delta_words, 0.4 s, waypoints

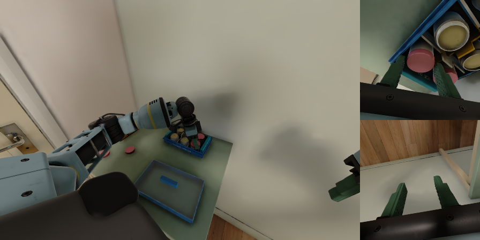R 348 259 113, 6 99 13, -89 0 46, 50. L 81 417 453, 30 95 -1, 3 0 100, 53. Base. Head 41 32. Camera 801, 0 53 85, 100 0 0

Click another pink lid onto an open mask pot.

R right 0 L left 49 up 22 ccw 7 tipleft 1 B500500500 E500500
